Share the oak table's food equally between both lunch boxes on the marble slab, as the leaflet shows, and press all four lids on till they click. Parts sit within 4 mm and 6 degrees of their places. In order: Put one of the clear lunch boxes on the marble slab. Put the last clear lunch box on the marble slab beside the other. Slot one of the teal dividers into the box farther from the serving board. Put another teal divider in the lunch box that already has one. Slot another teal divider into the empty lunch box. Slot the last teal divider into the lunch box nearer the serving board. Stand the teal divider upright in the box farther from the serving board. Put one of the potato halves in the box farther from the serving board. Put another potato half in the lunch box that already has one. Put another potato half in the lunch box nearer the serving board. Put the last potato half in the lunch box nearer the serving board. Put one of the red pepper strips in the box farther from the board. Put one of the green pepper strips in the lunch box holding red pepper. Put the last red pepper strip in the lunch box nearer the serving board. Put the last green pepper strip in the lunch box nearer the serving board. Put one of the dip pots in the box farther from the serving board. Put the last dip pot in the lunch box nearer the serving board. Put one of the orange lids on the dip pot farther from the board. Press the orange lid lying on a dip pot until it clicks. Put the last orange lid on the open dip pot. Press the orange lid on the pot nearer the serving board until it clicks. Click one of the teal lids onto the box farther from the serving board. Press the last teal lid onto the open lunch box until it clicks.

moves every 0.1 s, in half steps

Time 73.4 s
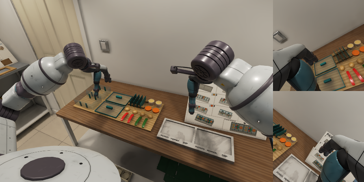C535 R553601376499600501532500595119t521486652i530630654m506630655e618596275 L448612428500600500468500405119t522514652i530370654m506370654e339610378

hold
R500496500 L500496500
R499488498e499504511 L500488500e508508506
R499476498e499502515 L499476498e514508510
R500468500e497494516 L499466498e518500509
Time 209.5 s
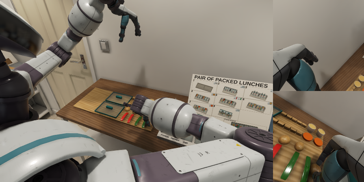C535 R511671412501600501556499583009t521537652i524579655m509554585e574594305 L490557470500600500433500426119t522514652i530370654m506370654e383576462

R474506445502470499500t500501500i500496499e515492447
R483508464513482495500i500499500
R489512478526492489500t500499500i500501500
R493514485535498484500
R496514489535500484500t500501500i500498500e494548466
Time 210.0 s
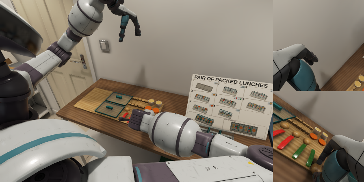C535 R507672404508598517543481588012t521536652i523582655m509554585e575599293 L489557471500600500433500426119t522514652i530370654m506370654e383576462

R498512492522500489500t501500500i500498500
R500508496509500495500t500499500i500499499
Rt500496500i500500499
Rt500496500i500500499
Rt500496500
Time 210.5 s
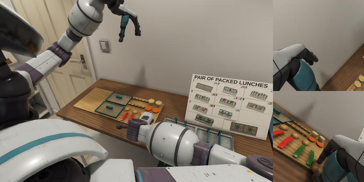C535 R507673403513596527542470586016t521532653i523584655m509554585e575603290 L489557471500600500433500426119t522514652i530370654m506370654e383576462

Rt501500501m500500508
Rt500505500i500496499m500500507
Rt501509499i501492499m500500502
Rt501509498i501491498m500500496
hold
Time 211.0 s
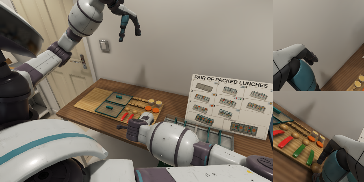C535 R507673403513596527542470586014t521534653i523582654m509554589e575603290 L489557471500600500433500426119t522514652i530370654m506370654e383576462

Rt501509498i501491498m500500496
Rm500500496
Rm500500496
hold
R501496502m500500496
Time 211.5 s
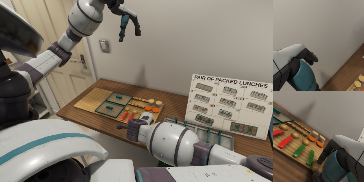C535 R507673403513596527542470586014t521534653i523582654m509554583e574603290 L489557471500600500433500426119t522514652i530370654m506370654e383576462

R501466502
R504434500e511462496
R520412495500498500500i501492498m500502498e518438480
R542410489499496498500e523428456
R570428484499492498500e522430424
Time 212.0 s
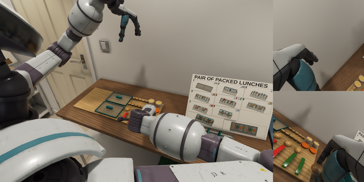C535 R512656402513595527541470586015t521534653i523582654m509556579e578592286 L489557471500600500433500426119t522514652i530370654m506370654e383576462

R590450479497490499500e518438401
R602474476497488499500e510448392
R607490476499488498500e502458394
R609498476499488498500e497466402
R608500477499488498500e493470411
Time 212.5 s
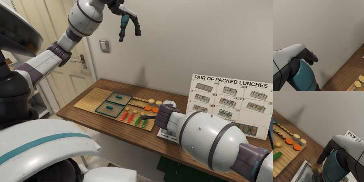C535 R538649396513596526531471591015t521534653i523582654m509556578e580579260 L490557471500600500433500426119t522514652i530370654m506370654e383576462

R608500477499490498500e492470421
R609498476501490497500e489468432
R607502473499488498500
R607502476499488498500
R603506478499490498500
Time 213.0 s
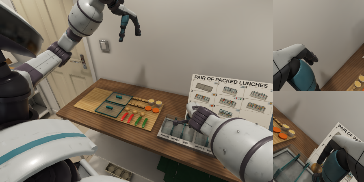C535 R563649391512596526521471593015t521534653i523582654m509556578e577572242 L489557471500600500433500426119t522514652i530370654m506370654e383576462

R597516479499490498500
R571532486
R540544492500496500500e501504502
R514534496e501506506
Re501502502
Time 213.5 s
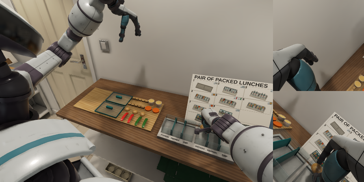C535 R582657387511596527515472595015t521534653i523582654m509556578e577570240 L490557471500600500433500426119t522514652i530370654m506370654e383576462

R500500500
hold
R500500500
R500512500
R500526500
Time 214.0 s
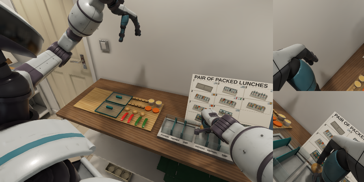C535 R582658387511596527515472595015t521534653i523582654m509556578e577571240 L489557471500600500433500426119t522514652i530370654m506370654e383576462

R500532500
R500530500
R500530500501500497500
R498528501t501507499i501494499
R499518498t500502500i500498500
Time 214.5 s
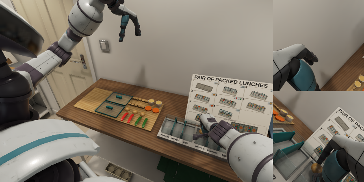C535 R582666387512596527515472595015t521534653i523582654m509556578e577576242 L490557471500600500433500426119t522514652i530370654m506370654e383576462

Rt500499500i500501500
R500500500
Rt500499500i500501500
Rt500499500i500501500
Ri499502500
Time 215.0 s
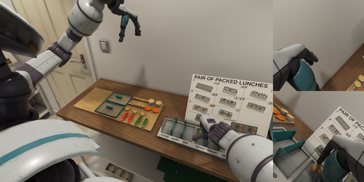C535 R582667386512596527515472595018t521531653i523583655m509556578e577577241 L489557471500600500433500426119t522514652i530370654m506370654e383576462

Ri500502500
Ri500503500
hold
Rt501502500i500501500m499498515
R500504500t501503500i500499500m499498514
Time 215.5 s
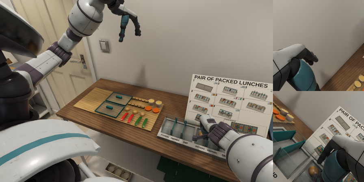C535 R582667386512596527515472595017t521532653i523584654m509554585e577577241 L489557471500600500433500426119t522514652i530370654m506370654e383576462

R500508500t501507499i500495500m500499509
R501508502t501508498i501493499m500500497
Rt501508498i501492498m500500496
R500500500t500498501i500502501m500500503
Rt499498502i500501502
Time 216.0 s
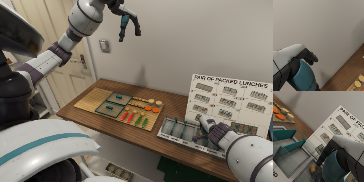C535 R582668387512596527515472595008t522538652i524579654m509554590e577578242 L490557471500600500433500426119t522514652i530370654m506370654e383576462

Rt499497501i499503501
hold
Rt500501500i500499500
R500496500
R500482500
R500468500i500499500e501474497
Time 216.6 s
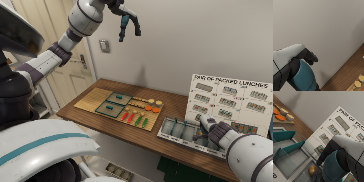C535 R582666387512596527515471595008t522538653i523579655m509554592e577577241 L490557471500600500433500426119t522514652i530370654m506370654e383576462

R500460500
R500462500
R500478500
hold
R500500500
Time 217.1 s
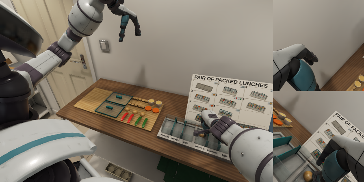C535 R582659387512596527515472595008t522538653i523579655m509554592e577572241 L489557471500600500433500426119t522514652i530370654m506370654e383576462

hold
R500494500
R500468500
R500438500
R500416500
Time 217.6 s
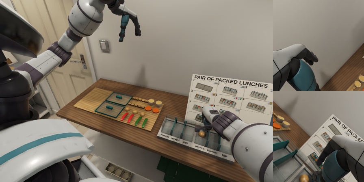C535 R582651387512596527515471595008t522538653i523579655m509554592e577569239 L490557471500600500433500426119t522514652i530370654m506370654e383576462

R494412501e496452489
R479416512498494501500
R460430526495490503500t500498500i500501500
R434466542492484502500t499495500i499505500
R415496556490478503500t500491500i499508500e515470572
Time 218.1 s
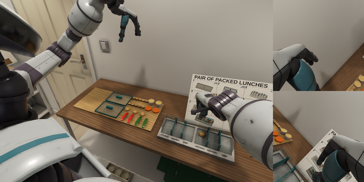C535 R571635393509597525506475597012t521535653i523581655m509554592e577558242 L489557470500600500433500426119t522514652i530370654m506370654e383576462

R406516561490474503500e516470589
R407518563490476503500e513472599
R408520560489476502500
R405520559489476502500
R405516559490476503500e499478608
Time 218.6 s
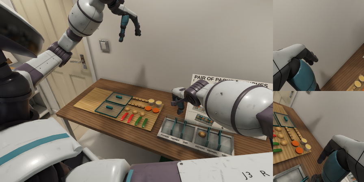C535 R546640408502599516485484598021t522529653i523587655m509554592e580552268 L490557471500600500433500426119t522514652i530370654m506370654e383576462

R405520559489474502500e494476611
R406520561491474501500e487476615
R406520561491476501500
R404522558490476499500
R407522558490476499500e474500611
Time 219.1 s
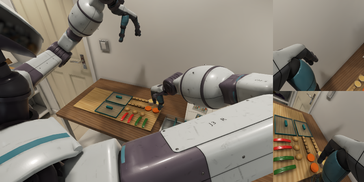C535 R521645424500600507463493593021t522529653i523587655m509554592e576547298 L489557471500600500433500426119t522514652i530370654m506370654e383576462

R408528557490476499500e470506609
R412538555493478500500e468520603
R426550544493482500500e470534590
R448556534495486499500e476536568
R472564519e485538544
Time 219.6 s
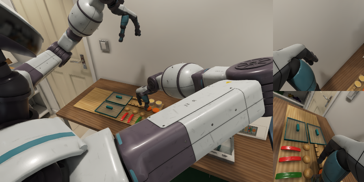C535 R502658435500600499448501585021t522529653i523587655m509554592e568553323 L489557471500600500433500426119t522514652i530370654m506370654e383576462

R488564507500496500500e492538526
R498540501e497524511
Re500506500
hold
hold
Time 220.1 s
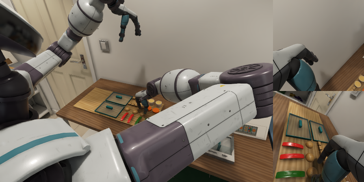C535 R501664436500600500447500585021t522529653i523587655m509554592e567558327 L490557471500600500433500426119t522514652i530370654m506370654e383576462

R499516498
R500528500
R500534500501498502500
R502530499t500503500i500497500
R502518499t500506500i501494500
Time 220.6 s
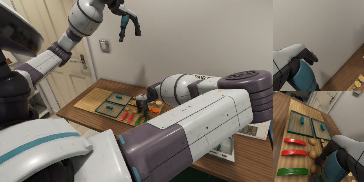C535 R501671435499600500446500584019t522530653i523586655m509554592e567563327 L490557471500600500433500426119t522514652i530370654m506370654e383576462

Rt500506500
Rt500505500i501494500
Rt499500500i500498500
Rt500503499i500495499m500500499
R503502501500504500500t500505498i500494498m500500497
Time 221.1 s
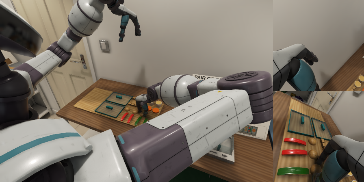C535 R501671436500600500446500584014t521533653i523581655m509554592e567563328 L489557471500600500433500426119t522514652i530370654m506370654e383576462

R515502498500520500500t501507498i501493498m500499496e508506486
R532500495500534500500m500500496e516520469
R554500482500524500500m500500496e523510456
R567500472m500500497e522494452
R557500471500514500500m500500497e524518443
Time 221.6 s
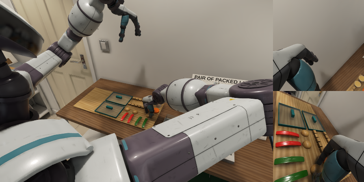C535 R513671431500600500462500592012t521534653i524580655m509554586e571564319 L490557471500600500433500426119t522514652i530370654m506370654e383576462

R539500479500536500500e522548443
R524504478499552498500
R518500475499558498500
R500502458501556497500
R480502440502550499500
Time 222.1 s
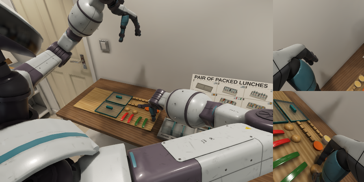C535 R517672423500600500507500600012t522534653i524580655m509554585e576578306 L489557471500600500433500426119t522514652i530370654m506370654e383576462

R466502427502546499500e506542466
R461502423499544498500e501534478
R462500429499540498500e499532487
R466500439499536498500t501506499e497528495
R476506456507524496500t500503500i500497500
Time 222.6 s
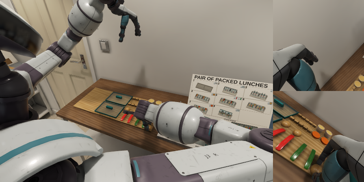C535 R509671405500600502542498591012t522534653i524580655m509554585e576588299 L489557471500600500433500426119t522514652i530370654m506370654e383576462

R487506475521510488500t500499500i500501500
R492510484531502481500
R492514486535500481500t500501500i500498500e495554473
R492512491527500486500t500501500i500498500e495540480
R495506496514500492500t500501500e497520490
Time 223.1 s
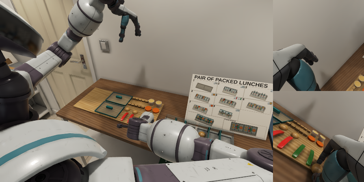C535 R508672403513596526542471586015t521533653i523583656m509554585e575598293 L490557470500600500433500426119t522514652i530370654m506370654e383576462

Rt500497500i500500499
R498504501500500500500t500496500
Rt500497499i500501498
R500502500t501498500i500499499m500500504
Rt500503500i500496499m500500508
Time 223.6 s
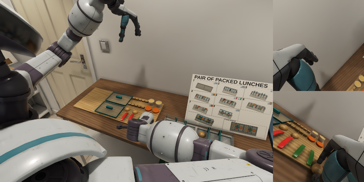C535 R507673403513596527542470586017t521531652i523584654m509554587e575599292 L490557471500600500433500426119t522514652i530370654m506370654e383576462

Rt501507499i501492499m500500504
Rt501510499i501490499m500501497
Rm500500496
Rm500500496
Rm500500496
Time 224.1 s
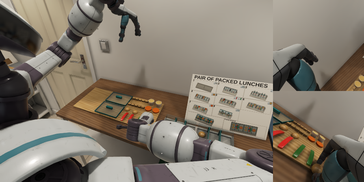C535 R507673403513596527542470586014t521533653i523582655m509554586e575599292 L489557471500600500433500426119t522514652i530370654m506370654e383576462

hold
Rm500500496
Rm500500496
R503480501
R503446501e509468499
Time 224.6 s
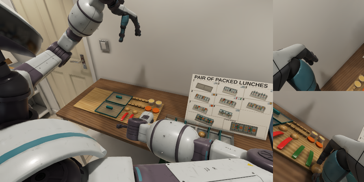C535 R508670403513596527542470586015t521533653i523582655m509554580e575599292 L490557471500600500433500426119t522514652i530370654m506370654e383576462

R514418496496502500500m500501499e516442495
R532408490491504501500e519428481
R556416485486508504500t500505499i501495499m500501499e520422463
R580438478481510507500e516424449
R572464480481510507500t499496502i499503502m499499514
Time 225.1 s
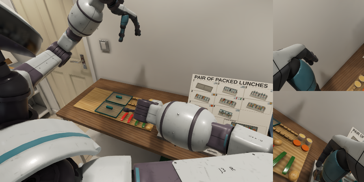C535 R521650399511598515548481585000t522543651i525571653m509555579e580581285 L489557471500600500433500426119t522514652i530370654m506370654e383576462

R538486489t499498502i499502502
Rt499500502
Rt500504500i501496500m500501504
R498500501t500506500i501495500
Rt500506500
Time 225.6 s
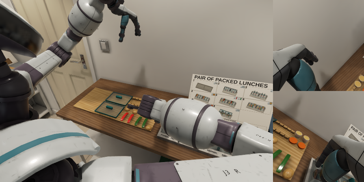C535 R523650398511599512550484585000t521544653i525571655m508555593e580578282 L489557471500600500433500426119t522514652i530370654m506370654e383576462

Ri500496500
Rt500499500i500499500
R492510507495490503500t500494500i499506500
R479524515490478506500t500491500i499510500
R468532521486470508500t500489500i498513500
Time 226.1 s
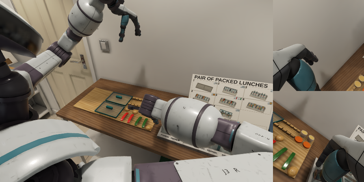C535 R520653400507599508541490591005t521540653i524576655m508555593e580578283 L489557471500600500433500426119t522514652i530370654m506370654e383576462

R468536524485468509500t500489500i498512500
R468534524485468509500t500490500i499510500e497488534
R465534523485468509500t500494500e495484543
R467532522485468507500
R471530522486470504500
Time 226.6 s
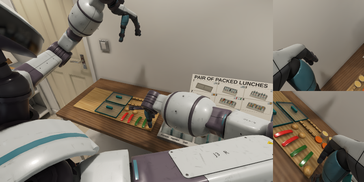C535 R511662405501600495513505599021t521529653i523587655m508555593e579575294 L490557471500600500433500426119t522514652i530370654m506370654e383576462

R479520515490480503500
R490508506
hold
hold
hold
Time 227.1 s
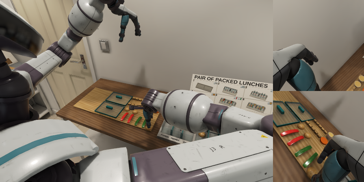C535 R509664406500600492507508599021t521529653i523587655m508555593e578575298 L490557470500600500433500426119t522514652i530370654m506370654e383576462

hold
R500516500504500500500
R501532497509498499500
R500540493512498500500
R500534493512498500500t500503500i500498500e499530479
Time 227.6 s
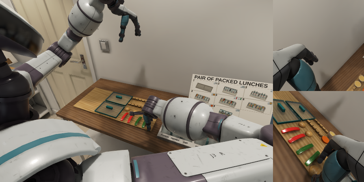C535 R509670406500600498506502600021t521529653i523587655m508555593e578580295 L490557471500600500433500426119t522514652i530370654m506370654e383576462

R500520496t500506500i500495500
Rt500506500i500495500
Rt500505500i500494500
Rt500501500i500498500
Rt501504499i501495499m500500499
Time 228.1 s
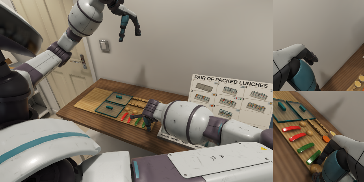C535 R509672406500600499506501600014t521534654i523582655m508555593e578582293 L489557471500600500433500426119t522514652i530370654m506370654e383576462

R502502499500504500500t501505498i501495498m500499496
R498502497500522500500t501507498i501493498
R494500494500542500500m500500496
R491500493500552500500t500506499m500500496e489540525
R494500494501550497500m500500496e487532533
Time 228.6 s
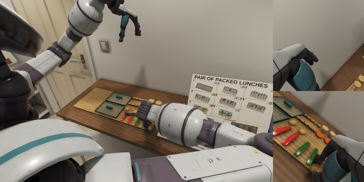C535 R508672405499600500530501595012t522535653i523581654m508554588e577588295 L490557471500600500433500426119t522514652i530370654m506370654e383576462

R496500498501532497500
R497500499499514498500
hold
R502500499
hold
hold
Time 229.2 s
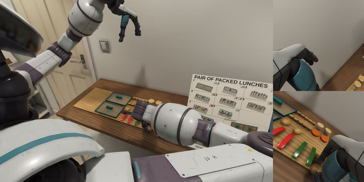C535 R508672404500600500544500590012t522535653i523581654m509554585e576591299 L490557471500600500433500426119t522514652i530370654m506370654e383576462

R498504497515500493500t500503500i500497500
R495506491530500484500t500501500i500499500
R492510486538500482500t500499500i500501500e496550465
R493512488536500483500t501500500i500499500
R496510493523500488500
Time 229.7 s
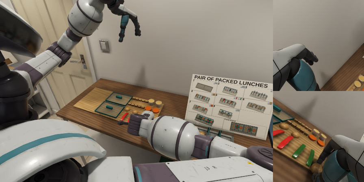C535 R507672403511597523543475587014t521534653i523584655m509554585e575599293 L489557470500600500433500426119t522514652i530370654m506370654e383576462

Rt501500500i500498500
Rt500497500i500500499
Ri500501499
Ri500501499
Rt500498500
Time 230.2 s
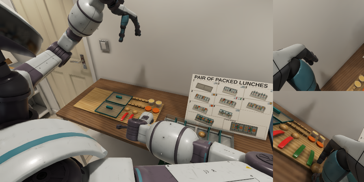C535 R507673403513596526542470586016t522533653i523585654m509554585e575601292 L489557471500600500433500426119t522514652i530370654m506370654e383576462

hold
Rm500500508
Rt500499500i500497500
hold
Rm500501502
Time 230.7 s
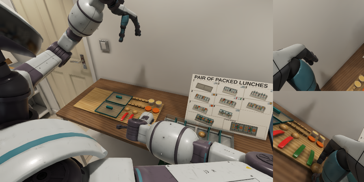C535 R507673403513596526542470586016t522532653i523584654m509554593e575601292 L489557471500600500433500426119t522514652i530370654m506370654e383576462

Rt500502500i500499500
Rt500505499i500497499m500500497
Rt500509498i501493498m500499496
hold
Ri501493499m500500496
Rm500500496
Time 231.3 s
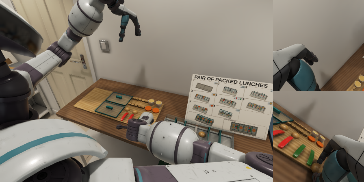C535 R507673403513596526542470586014t521534652i523583654m509554588e575601292 L489557471500600500433500426119t522514652i530370654m506370654e383576462

Rm500500496
Ri501492498m500500496
hold
R500496500t501508499m500500496
R502466499
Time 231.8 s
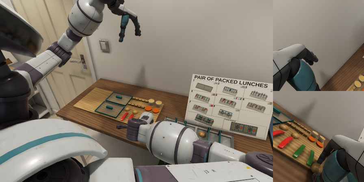C535 R507672403513596526542471586014t521534653i523583654m509554582e575601292 L490557471500600500433500426119t522514652i530370654m506370654e383576462

R506432499498500501500m500501497e512456497
R520410495494502501500e518432491
R540408490489506502500e520424479
R566424482484510505500m500501498e519424461
R588448475478512506500e518428448
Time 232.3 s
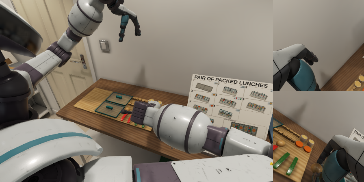C535 R516653401513597520546477586014t522534653i523583654m509555580e579586287 L489557471500600500433500426119t522514652i530370654m506370654e383576462

R600472473475514508500e513440443
R606486471473516509500t501508498i501493499e509452445
R606492471473516509500e507460449
R606496471474516511500e504466456
R606496471474516511500i501492498e502468461
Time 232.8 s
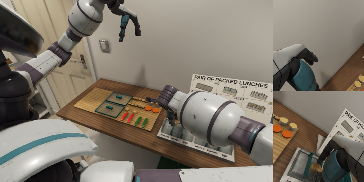C535 R546649391504600493560503580013t522536653i523583654m509555578e581573273 L489557471500600500433500426119t522514652i530370654m506370654e383576462

R608498470474516511500e500476469
R608498470476518510500e500480477
R608498470477518512500e500484484
R602510472477516512500e500492493
R592522475481514511500
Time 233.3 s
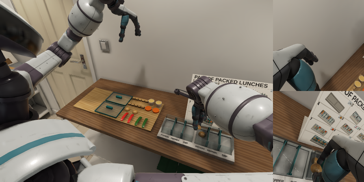C535 R572650382490595472569527567013t522535653i523582654m509555578e581569267 L489557471500600500433500426119t522514652i530370654m506370654e383576462

R562540484488510507500
R532550490494506501500
R508538498497502499500
R500514500
hold
